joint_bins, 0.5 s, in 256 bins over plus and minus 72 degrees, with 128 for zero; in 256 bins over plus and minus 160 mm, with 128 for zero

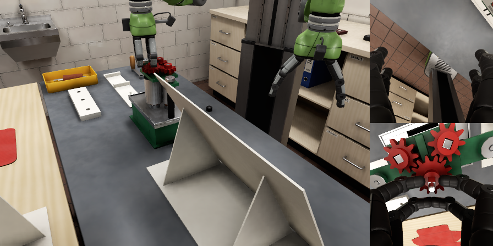R joints -12 14 55 42 122 145 81, 576 -86 1066, 0 0 -100, 59 81 0, 17, tips 18 -15 131, 18 18 131, -18 5 130, -18 -5 131. L joints 20 -19 78 57 114 155 -158, 454 337 1060, 0 0 -100, 32 -95 0, 126, tips 18 74 147, 18 -74 147, -18 -74 147, -18 74 147. Torso joints 843. Base. Camera 1094 508 1345, -65 -56 -52, -65 76 -1

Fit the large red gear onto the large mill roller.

128 128 130 126 128 128 121 4 128 128 128 128 128 128 128 128 128 128 128 128 128 128 128 128 128 128 128 255 128 128 128 128 128 128 128 128 128 128 128 128 128 128 128 128
